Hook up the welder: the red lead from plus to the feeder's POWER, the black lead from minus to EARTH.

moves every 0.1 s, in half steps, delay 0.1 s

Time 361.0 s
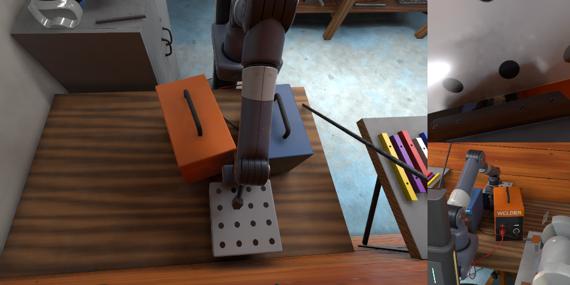C566 R523668293499598520400500493021e528561350

R500498497
R499498493
R500498490
R500498490
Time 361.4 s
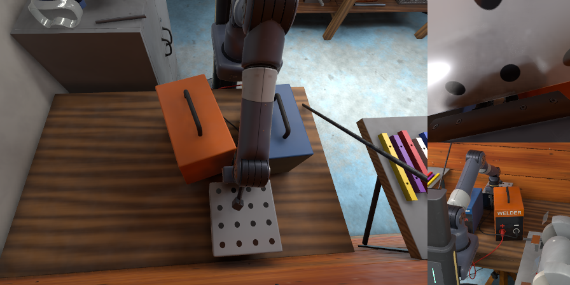C566 R523668292499598520400500493021e528561350

hold
hold
hold
hold
R501498494
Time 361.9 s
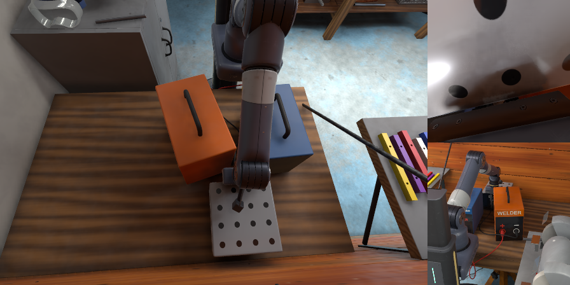C566 R523668291499598520400500493021e528562349

R499498493
hold
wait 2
R500498500
R498498501500500500510
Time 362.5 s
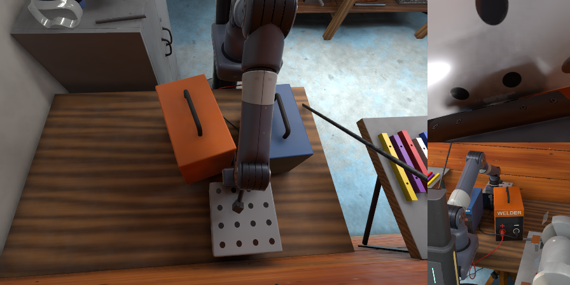C566 R523668290499598520400500493021e528563349

R498498501500500500509
hold
hold
R500498503
R501500507496500501500
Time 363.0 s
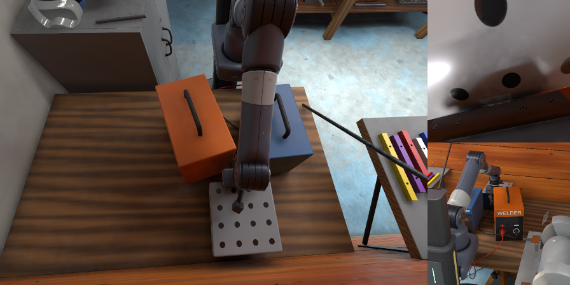C566 R523668290499598520400500493030e528563349

R500500513490500500500
R500500516489498499500
R498500517490500497500
R499500511494500499500
